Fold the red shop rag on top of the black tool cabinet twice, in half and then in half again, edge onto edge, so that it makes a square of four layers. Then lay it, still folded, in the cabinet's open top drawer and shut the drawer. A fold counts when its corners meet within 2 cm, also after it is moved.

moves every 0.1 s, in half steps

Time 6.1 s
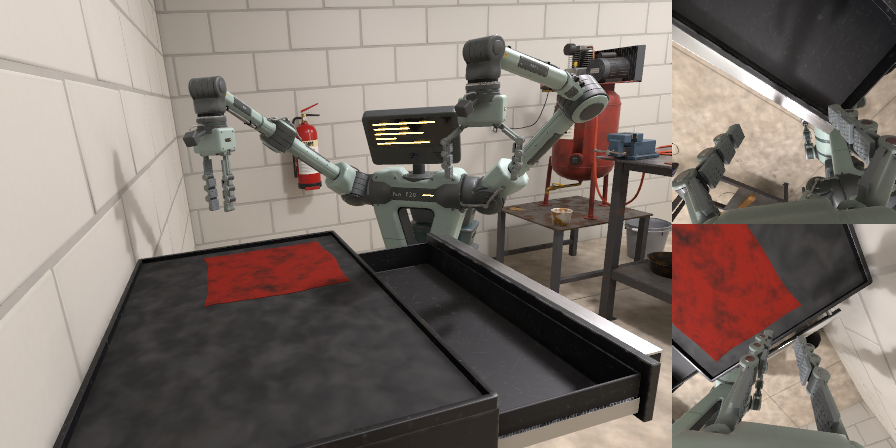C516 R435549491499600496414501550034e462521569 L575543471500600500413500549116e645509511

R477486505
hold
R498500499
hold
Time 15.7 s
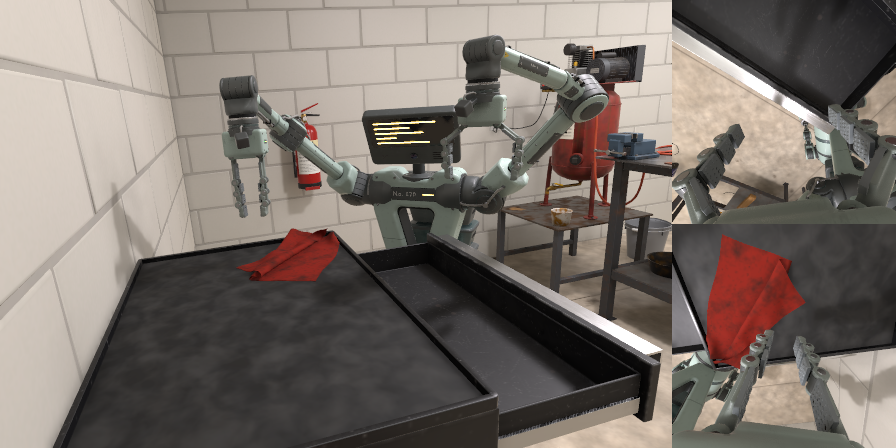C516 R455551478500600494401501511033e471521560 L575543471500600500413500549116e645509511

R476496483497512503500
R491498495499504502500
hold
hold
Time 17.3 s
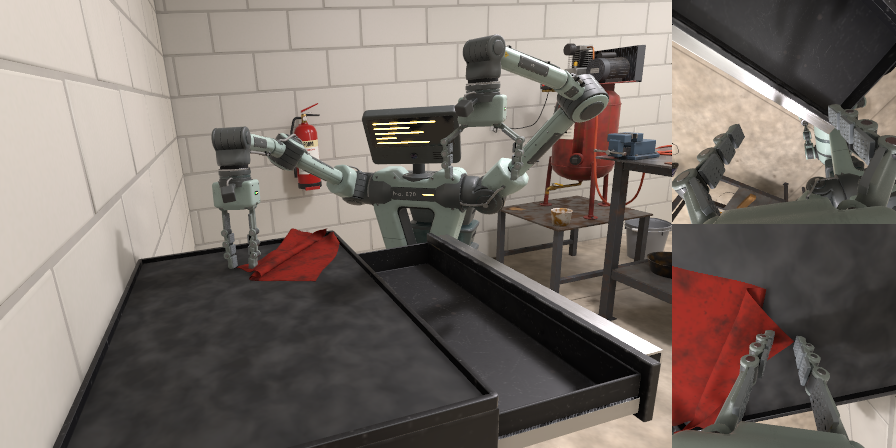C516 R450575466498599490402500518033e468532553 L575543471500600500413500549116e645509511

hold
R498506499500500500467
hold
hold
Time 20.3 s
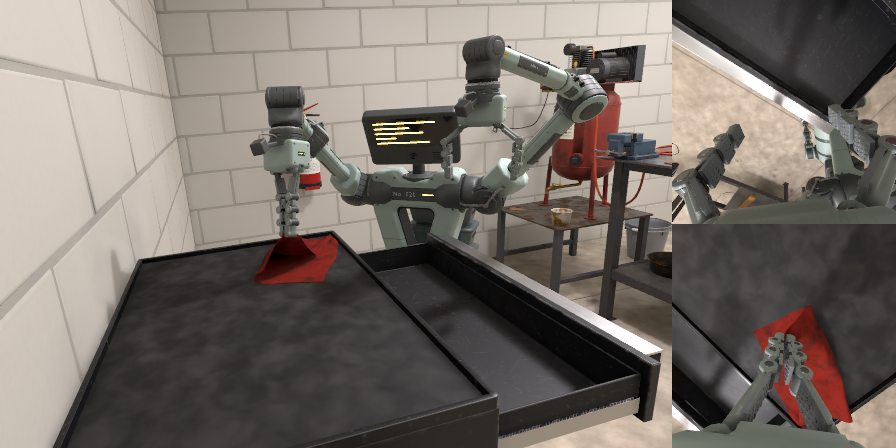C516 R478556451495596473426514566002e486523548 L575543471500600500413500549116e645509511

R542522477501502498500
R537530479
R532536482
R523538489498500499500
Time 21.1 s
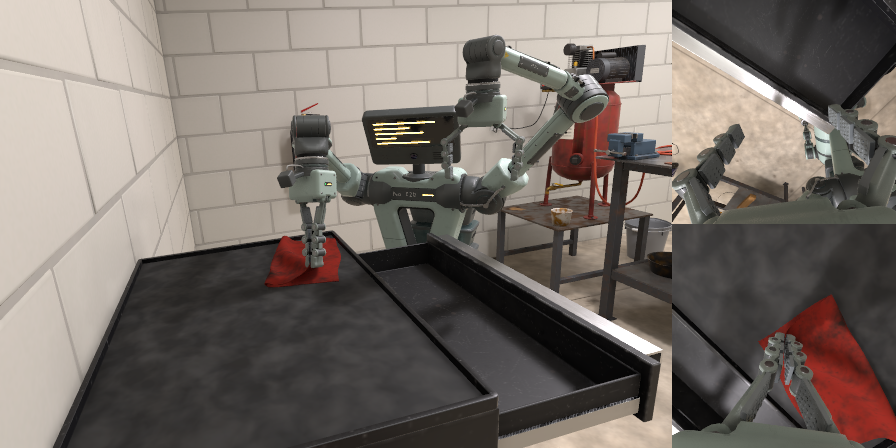C516 R489570445496596473427515567002e487527545 L575543471500600500413500549116e645509511

hold
hold
hold
hold
R518494498502490501500
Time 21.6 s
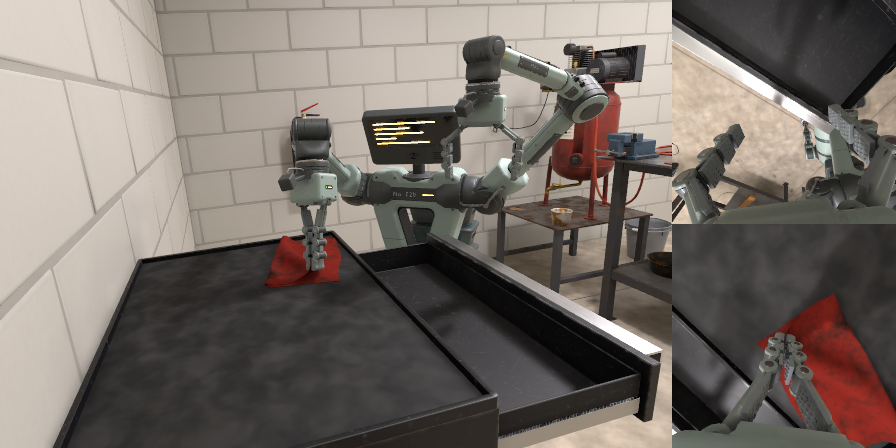C516 R490571445496596473426515566002e486527545 L575543471500600500413500549116e645509511

R535488495504482501500
R546490497503478503500
R546494497503476503500
R543498498503476503500
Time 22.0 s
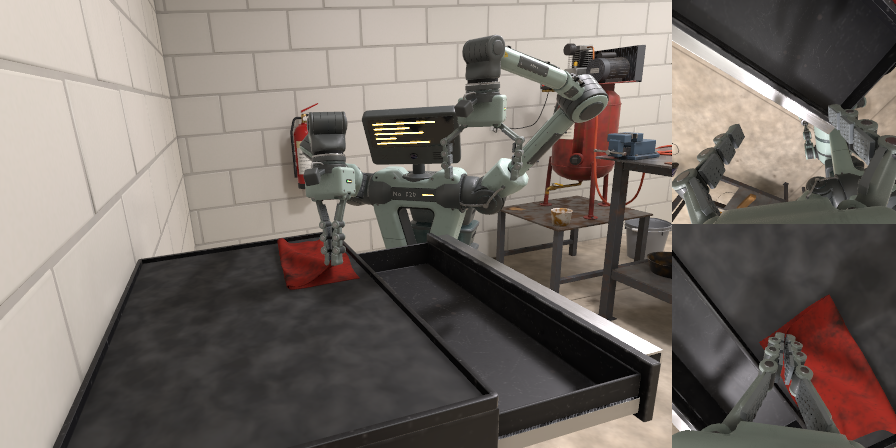C516 R499569444498597475415512552002e492528542 L575543471500600500413500549116e645509511

R540502499503478503500
R538506501501480504500
R535508502499482504500
R521504501499490502500
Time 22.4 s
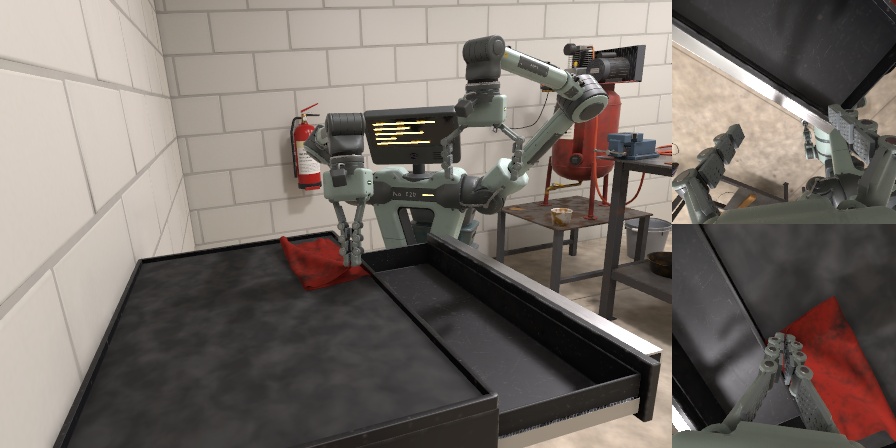C516 R508570445499597476409508540002e494527542 L575543471500600500413500549116e645509511

R506500500500496500500
hold
hold
R507500505
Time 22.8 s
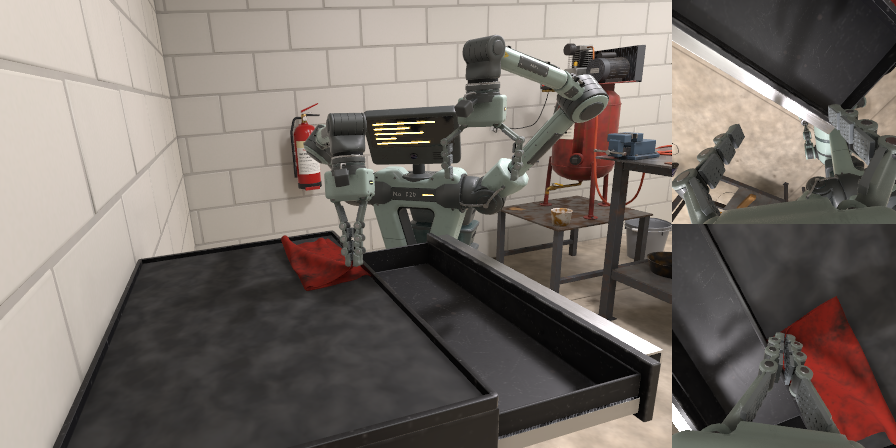C516 R508570445499597476408509539002e495527542 L575543471500600500413500549116e645509511

R514502509
R518502510
R516502508
R509502505
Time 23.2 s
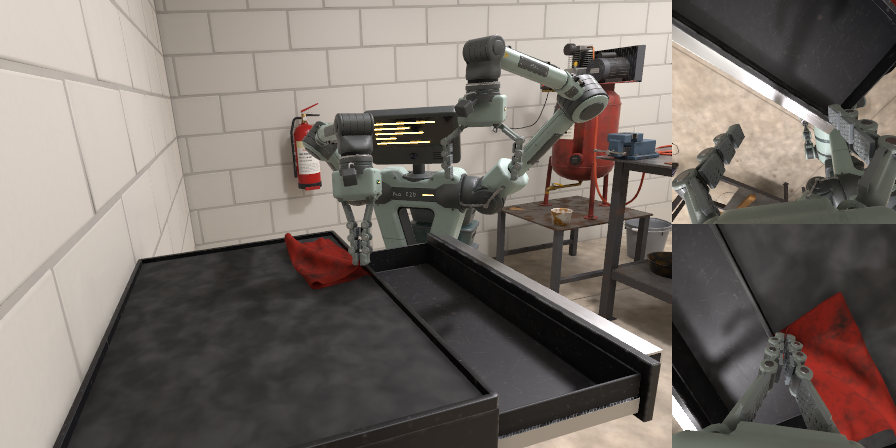C516 R511570447499597476408509539002e494525543 L575543471500600500413500549116e645509511

hold
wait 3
R500500500500500500520
hold
hold
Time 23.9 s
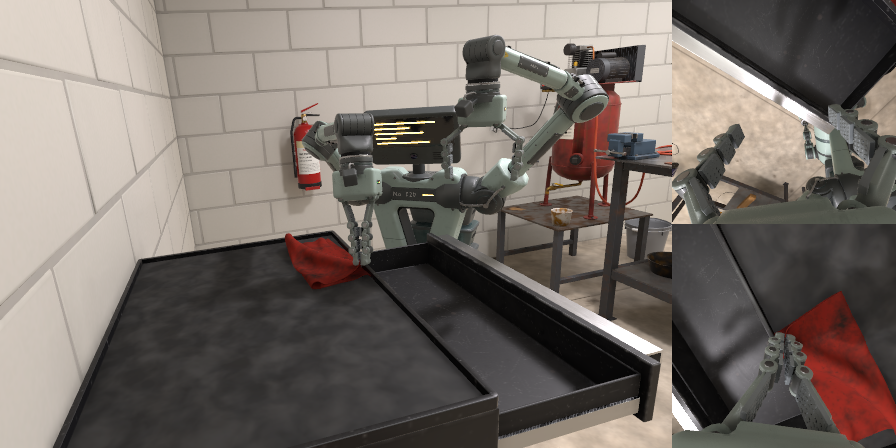C516 R511570447499597476408509539002e493525544 L575543471500600500413500549116e645509511

hold
hold
hold
hold
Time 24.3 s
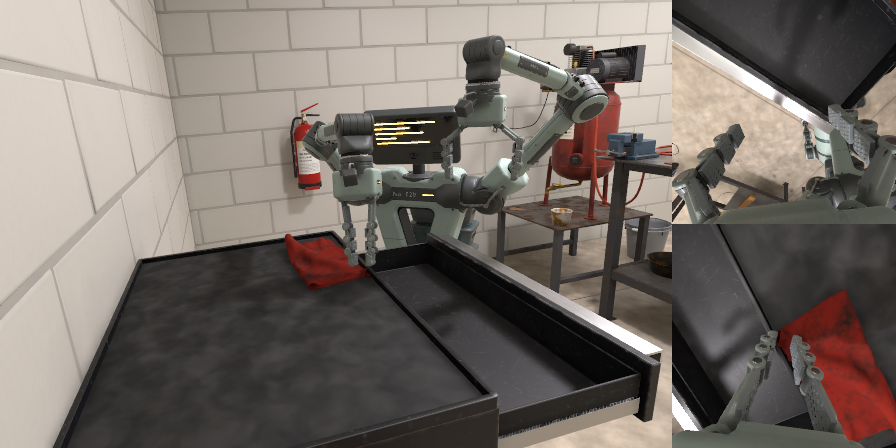C516 R511570447499597476408509539022e493525544 L575543471500600500413500549116e645509511

hold
R505500498
R515500493
R525502490
R527504490
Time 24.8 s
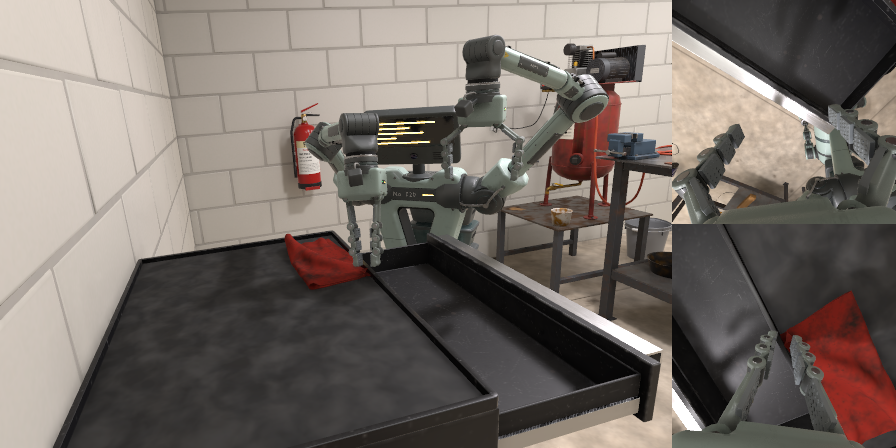C516 R514570445499597476408509539022e496526542 L575543471500600500413500549116e645509511

R522506491
R518506491
R513494494
R505470498496500501500
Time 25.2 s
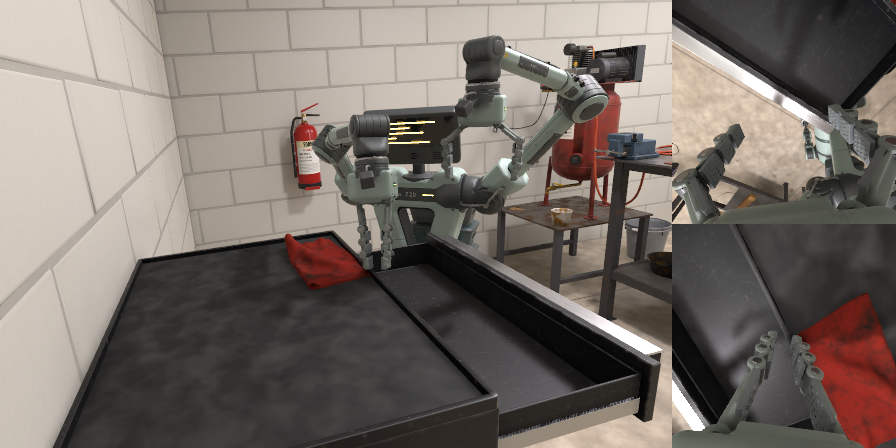C516 R519571444499597476408509539022e500528540 L575543471500600500413500549116e645509511

R496450511497510501504e512474513
R482440532504526499500e512468519
R470442555512544496507e503468522
R457448574517560493500
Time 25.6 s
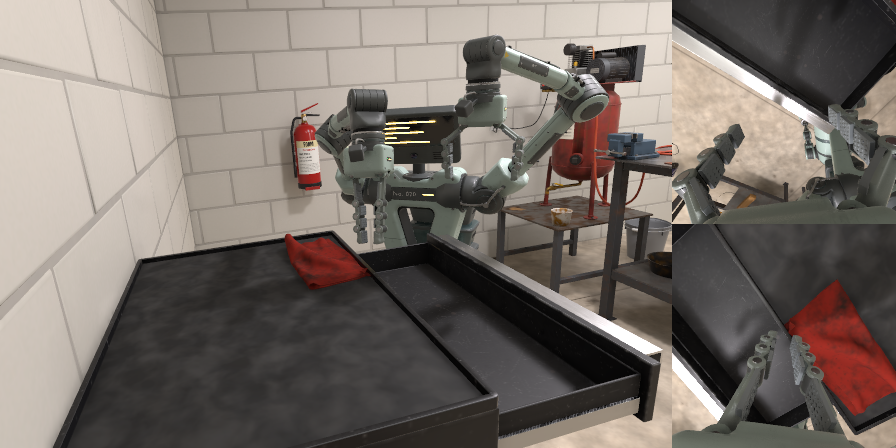C516 R515559450495598479418508556022e502521544 L575543471500600500413500549116e645509511

R452454583522568491510
R451456587523572489500
R459462575519562490500
R469470559514546490500
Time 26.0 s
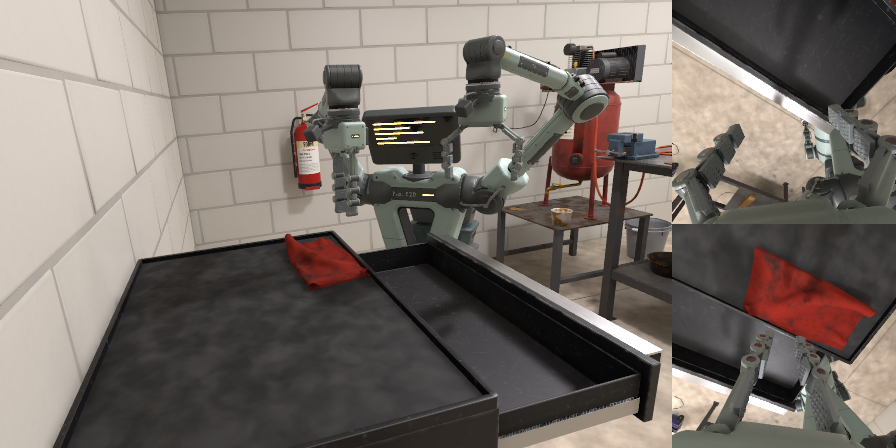C516 R505549468497600496456502590032e496515551 L575543471500600500413500549116e645509511

R481482536509530493500
R491494514
R499500504503502499503
R502502501502500501503
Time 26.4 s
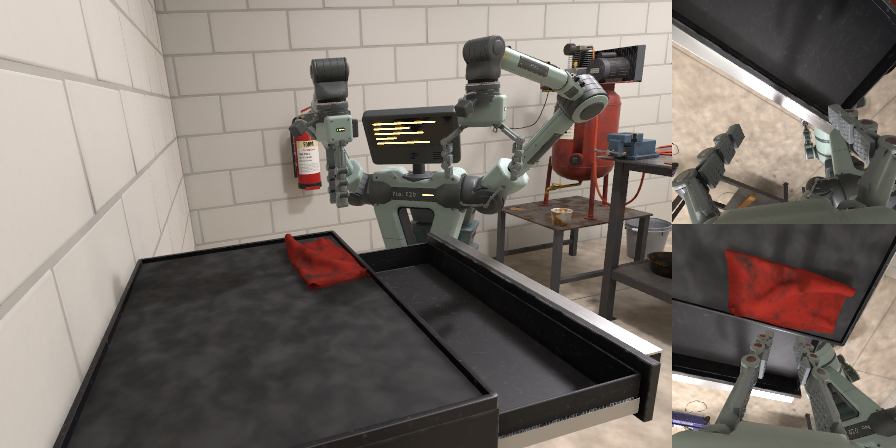C516 R502547473500600500468500595032e494514553 L575543471500600500413500549116e645509511

R500500500500500500503
R500500500500500500503
R500500500500500500503
hold
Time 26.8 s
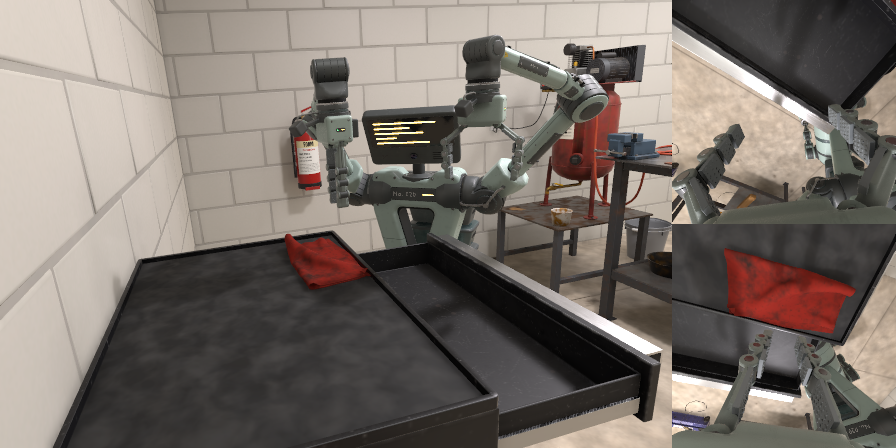C516 R502547473500600500469500595035e494514553 L575543471500600500413500549116e645509511

hold
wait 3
R505512480496500499500
R512524460491502497500
R519538441487502495500
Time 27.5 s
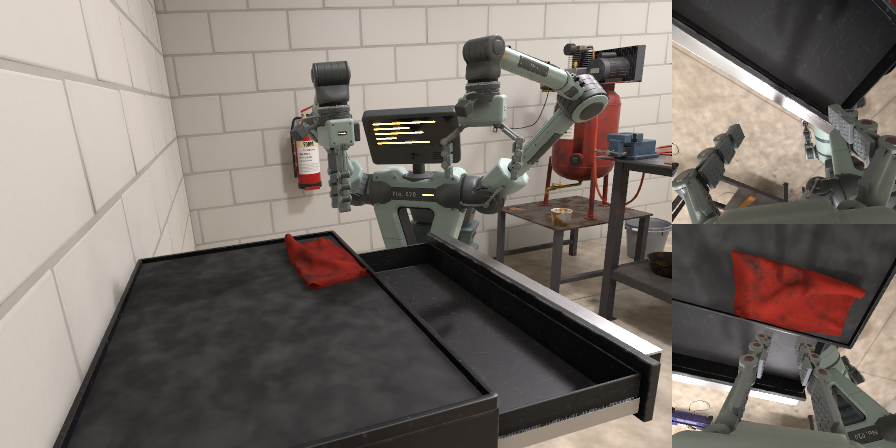C516 R504549469501600497469503595035e495516550 L575543471500600500413500549116e645509511

R520546426480504495500
R522550419479504495500
R524550419480504495500
R520552431487504495500
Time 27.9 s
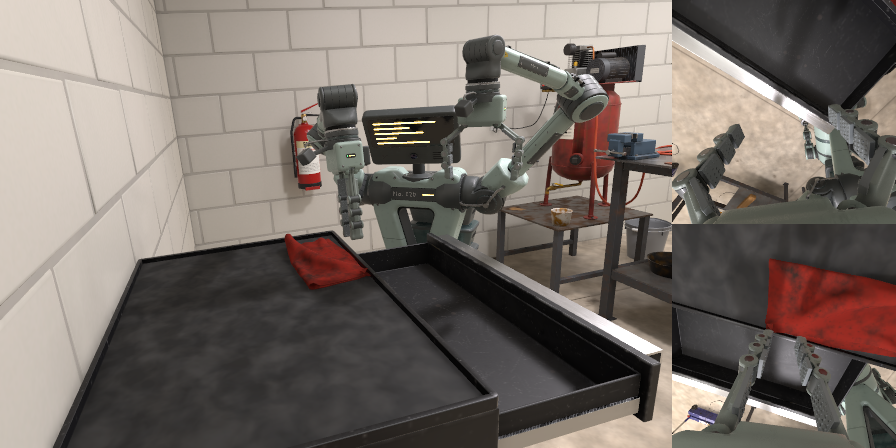C516 R509560452505598483472517594035e498523543 L575543471500600500413500549116e645509511

R514554448494502498500
R507550468503500503500
R503542486509500503500
R501530498508502503500
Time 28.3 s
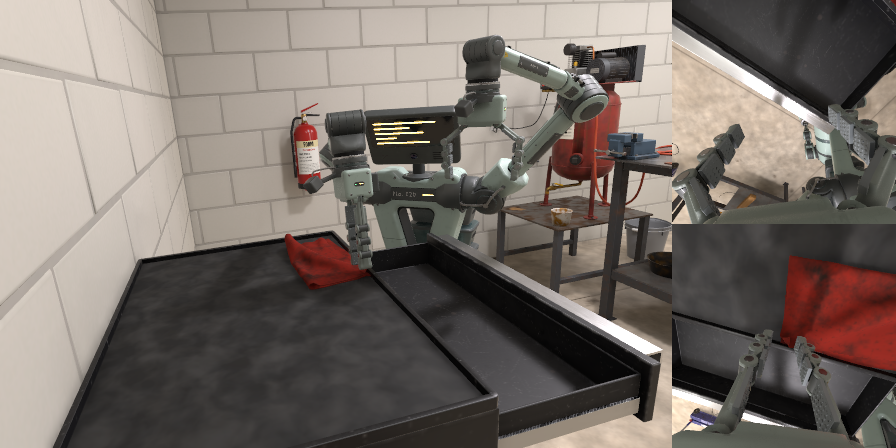C516 R511571444505599485473516595035e506535535 L575543471500600500413500549116e645509511

R500520500
R503506492496500499500
R506500483492498497500
R505498479490500499500
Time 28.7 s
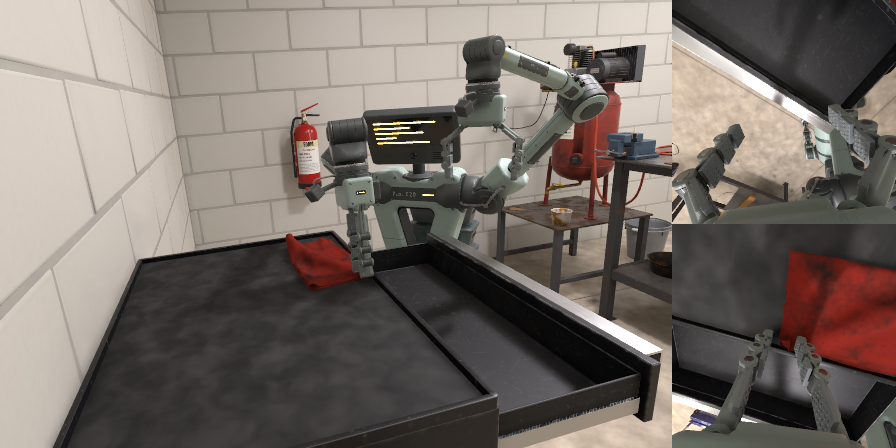C516 R511573442505599483473517595035e505536534 L575543471500600500413500549116e645509511

R505498479490500499500
R505498479491500497500
R507498481491500497500
R503482491491500497500
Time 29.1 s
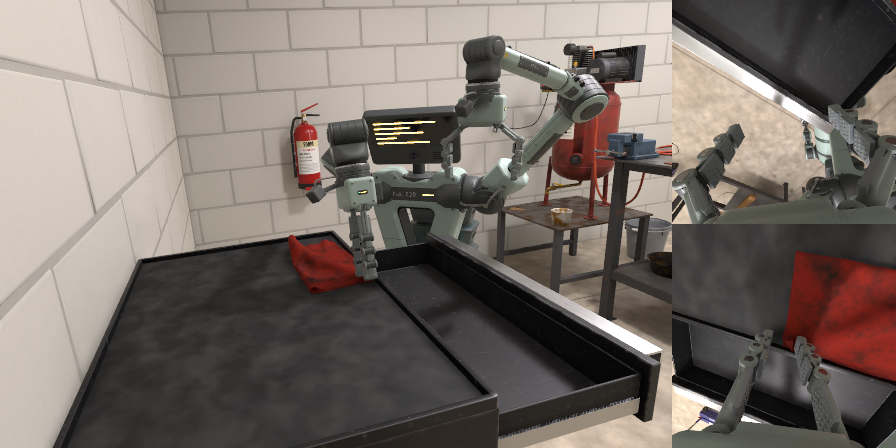C516 R513573438507597476474524593035e505536534 L575543471500600500413500549116e645509511

R498462506492498497497
R490450524496492499500
R481452542500480500493
R466468567509462505500
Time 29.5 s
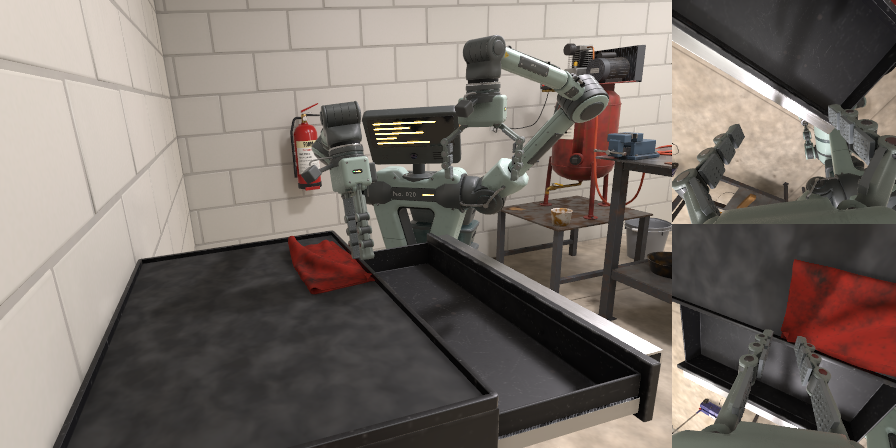C516 R511563443509596474467528590035e498528540 L575543471500600500413500549116e645509511

R455488586516446508488
R450496595519440511500
R449496597521438514495
R451496597517438517500
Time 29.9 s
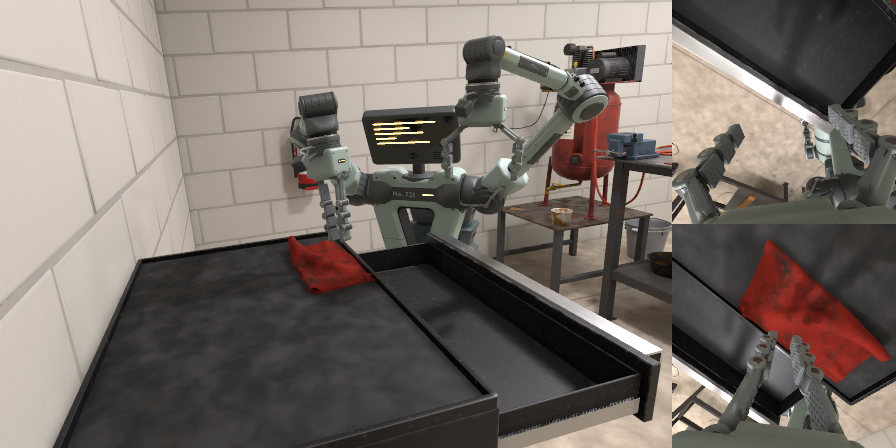C516 R500561463509599490429513570018e484521550 L575543471500600500413500549116e645509511

R449498597515438518496
R448498594514440520500
R452496589512442519497
R462496572509454516500
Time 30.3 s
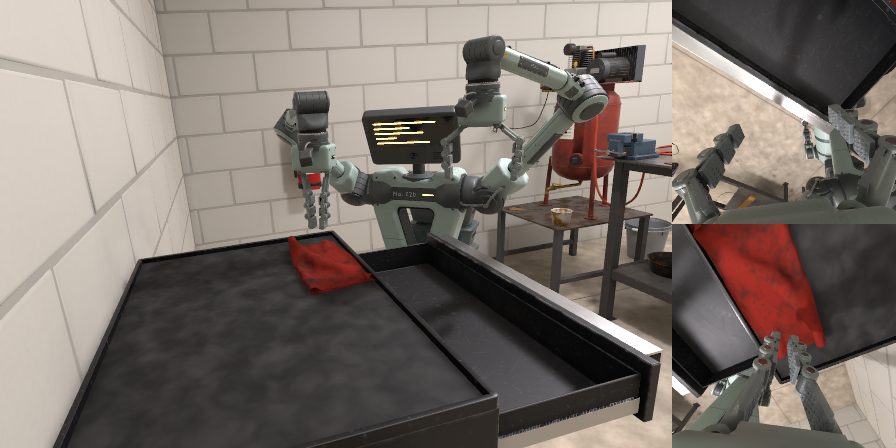C516 R489561483496600500405496531012e472516564 L575543471500600500413500549116e645509511

R472498550506468513500
R485500524504482508500
R495500507
hold
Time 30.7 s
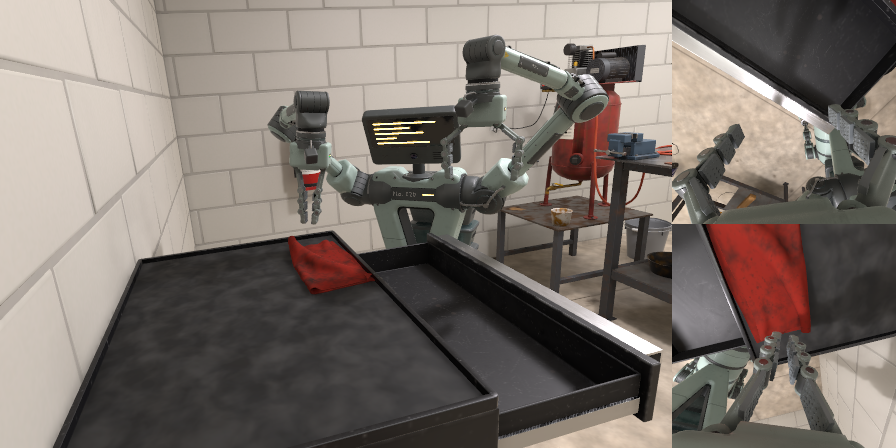C516 R485560490490599501402489516012e468514570 L575543471500600500413500549116e645509511

hold
R503516492
R505532485
R505542480
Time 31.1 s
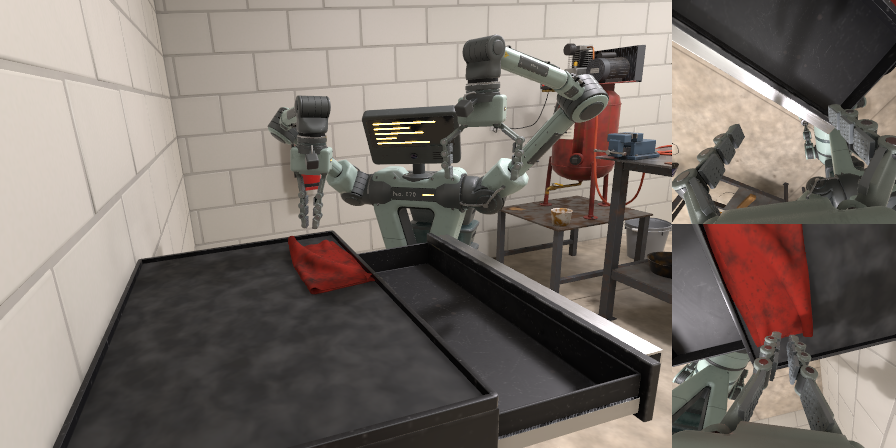C516 R486564488490599502402489516012e468515568 L575543471500600500413500549116e645509511

R507546479
R505544485
R503536492
R501524498
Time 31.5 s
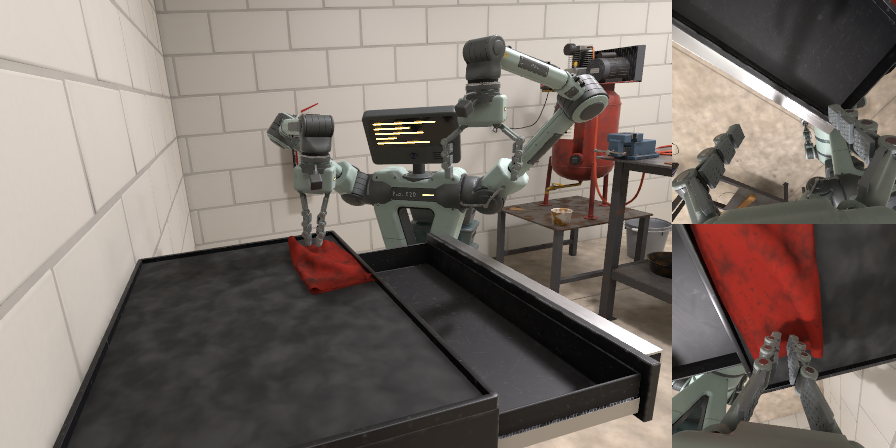C516 R487573485489599502402489516011e468519565 L575543471500600500413500549116e645509511

R500514500500500500511
R496506501499500497500
R489502500499500496522
R487502502500500494500
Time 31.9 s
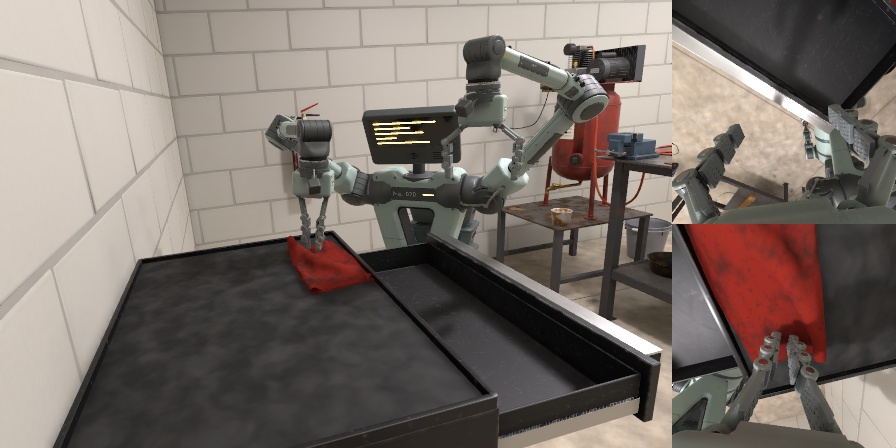C516 R486575485491600501402491516015e466520565 L575543471500600500413500549116e645509511

R487502502500500494529
R487502502499500496500
R487502502499500497516e495498509
R487504502499500497500
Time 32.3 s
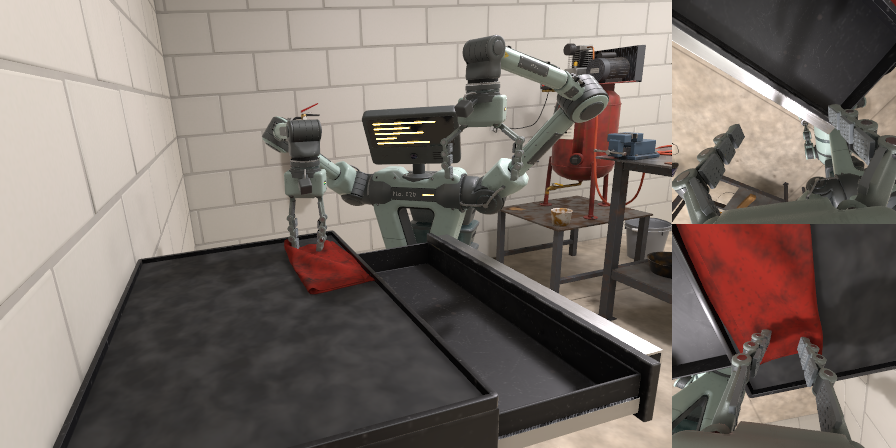C516 R483575486495600501401495516049e464521567 L575543471500600500413500549116e645509511

R489504502499500497516
R489504502501500498500
R487506502501500498516
R487506502501500498500
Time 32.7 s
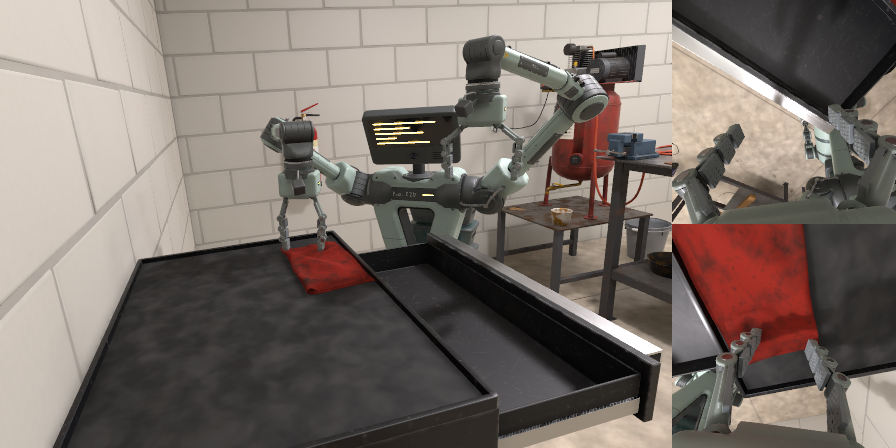C516 R480575486497600500401497516071e462521568 L575543471500600500413500549116e645509511

R489502502501500498500
R493482502
R501460496498504499490
R519448475498520495500
